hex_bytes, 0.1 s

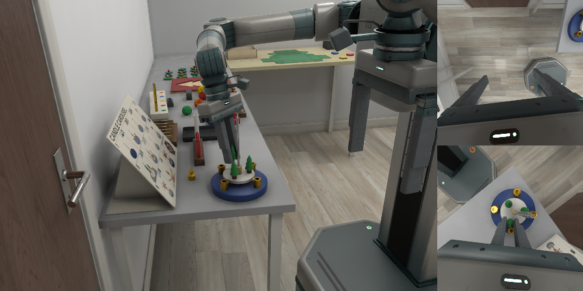R 17 459 909, 18 97 -15, -66 0 -75, 20. L 243 281 518, 0 100 0, -22 0 97, 128. Base. Camera 541, -2 42 91, 100 4 0

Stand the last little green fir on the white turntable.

80880581C815802805FFF800800800800800800000800800800
